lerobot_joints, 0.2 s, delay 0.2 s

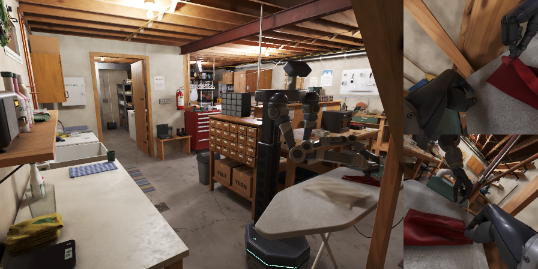R joints 3 37 -41 56 83 -52 -73, 532 119 92, 9 45 -89, 18 87 46, 0, tips 15 38 126, 17 52 126, 6 45 63, -10 43 56, -22 42 51. L joints 67 6 -44 97 37 -58 -34, 505 283 80, 26 -14 -96, -96 10 -27, 1, tips 15 -35 125, 16 -58 126, 6 -44 74, -10 -40 66, -21 -39 60. Torso joints 701. Base. Camera 917 -1456 630, -78 58 -21, 60 80 -1
{"right_j1.pos": 3.2, "right_j2.pos": 37.1, "right_j3.pos": -40.5, "right_j4.pos": 56.5, "right_j5.pos": 83.0, "right_j6.pos": -51.7, "right_j7.pos": -72.7, "right_grip.pos": 0, "right_thumb_x.pos": 15.2, "right_thumb_y.pos": 38.4, "right_thumb_z.pos": 125.6, "right_index_x.pos": 16.6, "right_index_y.pos": 51.8, "right_index_z.pos": 125.7, "right_middle_x.pos": 6.2, "right_middle_y.pos": 44.7, "right_middle_z.pos": 62.5, "right_ring_x.pos": -10.0, "right_ring_y.pos": 43.2, "right_ring_z.pos": 55.9, "right_little_x.pos": -21.9, "right_little_y.pos": 41.8, "right_little_z.pos": 51.2, "left_j1.pos": 66.9, "left_j2.pos": 5.6, "left_j3.pos": -44.1, "left_j4.pos": 96.7, "left_j5.pos": 36.5, "left_j6.pos": -57.7, "left_j7.pos": -33.9, "left_grip.pos": 1, "left_thumb_x.pos": 14.9, "left_thumb_y.pos": -35.0, "left_thumb_z.pos": 124.8, "left_index_x.pos": 15.8, "left_index_y.pos": -57.9, "left_index_z.pos": 125.7, "left_middle_x.pos": 6.1, "left_middle_y.pos": -43.6, "left_middle_z.pos": 74.1, "left_ring_x.pos": -9.8, "left_ring_y.pos": -40.0, "left_ring_z.pos": 66.0, "left_little_x.pos": -21.4, "left_little_y.pos": -39.1, "left_little_z.pos": 59.6, "t1.pos": 701.4, "forward.pos": 0.0, "left.pos": 0.0, "turn_left.pos": 0.0}

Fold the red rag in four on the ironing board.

{"right_j1.pos": 1.5, "right_j2.pos": 36.5, "right_j3.pos": -39.3, "right_j4.pos": 55.3, "right_j5.pos": 85.3, "right_j6.pos": -50.2, "right_j7.pos": -75.7, "right_grip.pos": 0, "right_thumb_x.pos": 16.7, "right_thumb_y.pos": 57.7, "right_thumb_z.pos": 118.7, "right_index_x.pos": 20.1, "right_index_y.pos": 35.2, "right_index_z.pos": 119.3, "right_middle_x.pos": 6.2, "right_middle_y.pos": 44.8, "right_middle_z.pos": 62.4, "right_ring_x.pos": -10.4, "right_ring_y.pos": 42.8, "right_ring_z.pos": 55.8, "right_little_x.pos": -21.3, "right_little_y.pos": 41.0, "right_little_z.pos": 51.4, "left_j1.pos": 66.9, "left_j2.pos": 5.6, "left_j3.pos": -44.1, "left_j4.pos": 96.8, "left_j5.pos": 36.5, "left_j6.pos": -57.7, "left_j7.pos": -33.8, "left_grip.pos": 1, "left_thumb_x.pos": 15.1, "left_thumb_y.pos": -34.9, "left_thumb_z.pos": 124.7, "left_index_x.pos": 15.8, "left_index_y.pos": -57.9, "left_index_z.pos": 125.7, "left_middle_x.pos": 6.1, "left_middle_y.pos": -43.6, "left_middle_z.pos": 74.1, "left_ring_x.pos": -9.8, "left_ring_y.pos": -40.0, "left_ring_z.pos": 66.0, "left_little_x.pos": -21.4, "left_little_y.pos": -39.1, "left_little_z.pos": 59.6, "t1.pos": 701.4, "forward.pos": 0.0, "left.pos": 0.0, "turn_left.pos": 0.0}
